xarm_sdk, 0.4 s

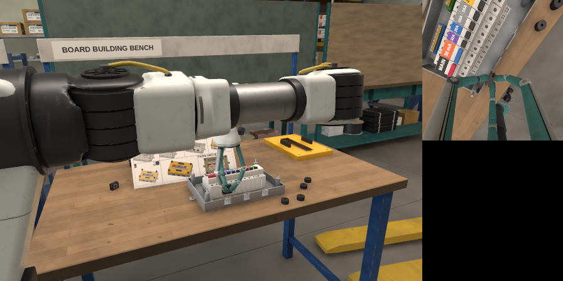R 376 -532 74, -3 0 -100, -100 -1 3, 10, tips 0 -16 199, 8 4 200, -7 4 200. Base. Camera -373 -204 497, 89 -33 -30, -35 -93 -3
arm.set_servo_cartesian([376.2, -531.5, 74.4, 178.2, 0.3, -89.4])
arm.set_gripper_position(46)
arm.move_thumb(0.0, -16.5, 199.3)
arm.move_index(7.9, 3.7, 200.1)
arm.move_middle(-7.3, 3.9, 199.9)
base.move(0.0, 0.0, 0.0)

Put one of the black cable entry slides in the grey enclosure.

arm.set_servo_cartesian([377.1, -533.8, 68.9, 178.7, 0.0, -89.6])
arm.set_gripper_position(0)
arm.move_thumb(0.0, -1.8, 194.7)
arm.move_index(0.9, -8.1, 195.6)
arm.move_middle(-0.4, -8.0, 195.5)
base.move(0.1, 0.1, 0.0)
